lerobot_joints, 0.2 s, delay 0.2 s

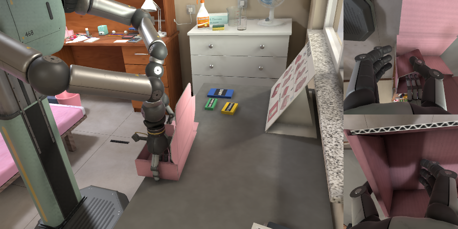R joints 69 11 -100 59 -68 -11 43, 568 -79 781, 0 -1 -100, -8 100 -1, 86, tips 0 -52 145, 23 50 147, 0 52 147, -23 51 147. L joints 54 46 -84 101 -54 -21 -45, 479 143 805, 14 -30 -94, 99 8 12, 39, tips 0 29 145, 23 -27 147, 0 -28 147, -23 -28 147. Torso joints 812. Base. Camera 936 -778 1439, -35 80 -49, 93 35 -10
{"right_j1.pos": 69.5, "right_j2.pos": 11.2, "right_j3.pos": -99.7, "right_j4.pos": 59.2, "right_j5.pos": -68.0, "right_j6.pos": -10.7, "right_j7.pos": 43.2, "right_grip.pos": 68, "right_thumb_x.pos": 0.0, "right_thumb_y.pos": -52.4, "right_thumb_z.pos": 145.0, "right_index_x.pos": 23.0, "right_index_y.pos": 50.2, "right_index_z.pos": 146.6, "right_middle_x.pos": 0.0, "right_middle_y.pos": 51.6, "right_middle_z.pos": 146.7, "right_ring_x.pos": -23.0, "right_ring_y.pos": 51.0, "right_ring_z.pos": 146.7, "left_j1.pos": 54.3, "left_j2.pos": 46.1, "left_j3.pos": -84.1, "left_j4.pos": 101.0, "left_j5.pos": -53.5, "left_j6.pos": -21.0, "left_j7.pos": -45.3, "left_grip.pos": 31, "left_thumb_x.pos": 0.0, "left_thumb_y.pos": 29.0, "left_thumb_z.pos": 144.9, "left_index_x.pos": 23.0, "left_index_y.pos": -27.4, "left_index_z.pos": 146.7, "left_middle_x.pos": 0.0, "left_middle_y.pos": -28.0, "left_middle_z.pos": 147.0, "left_ring_x.pos": -23.0, "left_ring_y.pos": -28.1, "left_ring_z.pos": 147.0, "t1.pos": 812.2, "forward.pos": 0.0, "left.pos": 0.0, "turn_left.pos": 0.0}

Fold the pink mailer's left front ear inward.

{"right_j1.pos": 69.1, "right_j2.pos": 9.6, "right_j3.pos": -100.9, "right_j4.pos": 57.4, "right_j5.pos": -68.5, "right_j6.pos": -11.6, "right_j7.pos": 43.6, "right_grip.pos": 66, "right_thumb_x.pos": 0.0, "right_thumb_y.pos": -52.4, "right_thumb_z.pos": 145.3, "right_index_x.pos": 23.0, "right_index_y.pos": 51.1, "right_index_z.pos": 147.5, "right_middle_x.pos": 0.0, "right_middle_y.pos": 48.1, "right_middle_z.pos": 147.1, "right_ring_x.pos": -23.0, "right_ring_y.pos": 49.2, "right_ring_z.pos": 146.6, "left_j1.pos": 60.7, "left_j2.pos": 34.5, "left_j3.pos": -85.7, "left_j4.pos": 89.9, "left_j5.pos": -65.6, "left_j6.pos": -14.8, "left_j7.pos": -38.4, "left_grip.pos": 31, "left_thumb_x.pos": 0.0, "left_thumb_y.pos": 29.3, "left_thumb_z.pos": 145.6, "left_index_x.pos": 23.0, "left_index_y.pos": -27.0, "left_index_z.pos": 146.8, "left_middle_x.pos": 0.0, "left_middle_y.pos": -27.7, "left_middle_z.pos": 146.9, "left_ring_x.pos": -23.0, "left_ring_y.pos": -27.8, "left_ring_z.pos": 147.0, "t1.pos": 810.8, "forward.pos": 0.1, "left.pos": 0.1, "turn_left.pos": 0.0}
